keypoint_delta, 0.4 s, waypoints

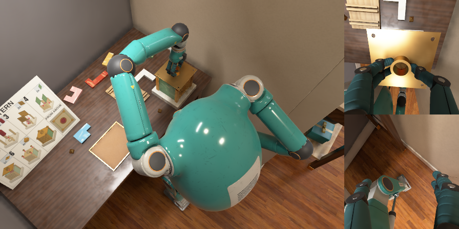R 335 1435 554, -26 92 31, 96 23 15, 126, tips 0 -75 146, 12 74 147, -12 74 147. L 47 1016 726, -2 100 -3, 60 3 80, 33, tips 0 25 145, 12 -24 147, -12 -25 147. Base. Camera 2012, 2 90 43, 100 -3 0

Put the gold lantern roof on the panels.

R500500500t500500500i500500500m500500500 L497506502491500488508501511t500470487i500523491m500524491 B499500500
